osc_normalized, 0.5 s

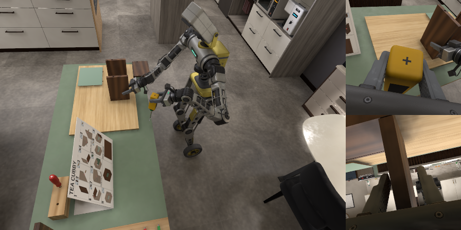R 615 9 962, 88 -8 -47, 9 100 0, 41. L 483 320 1178, 73 -50 -47, -57 -82 0, 42. Base. Camera 709 1097 2019, -27 -58 -77, -95 30 11

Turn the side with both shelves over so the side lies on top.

[0.019, 0.001, -0.003, 0.000, 0.000, 0.000, 0.99, 0.000, 0.000, 0.000, 0.000, 0.000, 0.000, 0.42, 0.000, 0.000, 0.000]
